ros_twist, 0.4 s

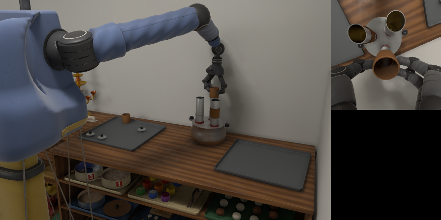R 978 -470 292, -2 3 -100, 44 90 2, 48, tips 0 -37 163, 15 34 161, -15 32 160. Base. Camera -838 -1066 823, 84 43 -32, 46 -89 -1

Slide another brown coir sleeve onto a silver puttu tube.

twist: {linear: {x: -0.002, y: 0.000, z: -0.034}, angular: {x: 0.00, y: 0.00, z: 0.00}}
gripper: {position: 0.033}
thumb: {thumb_x: 0.000, thumb_y: 0.000, thumb_z: 0.000}
index: {index_x: 0.000, index_y: 0.000, index_z: 0.000}
middle: {middle_x: 0.000, middle_y: 0.000, middle_z: 0.000}
cmd_vel: {linear: {x: 0.000, y: 0.000}, angular: {z: 0.000}}
